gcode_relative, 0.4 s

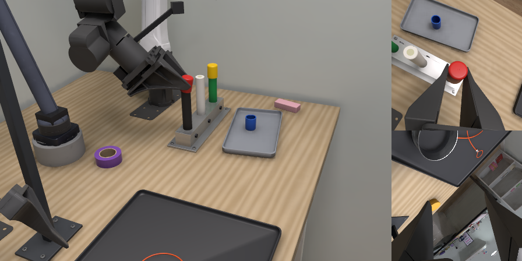R 303 -313 126, 68 20 -71, 27 82 50, 75. L 223 155 141, 62 24 -75, 37 -93 0, 23. Camera 601 -482 458, -43 75 -50, 88 47 -4

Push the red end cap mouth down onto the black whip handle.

T2 G91 G1 X-3.5 Y-1.2 Z-1.9 A3.4 B-10.5 C0.2 S13.0
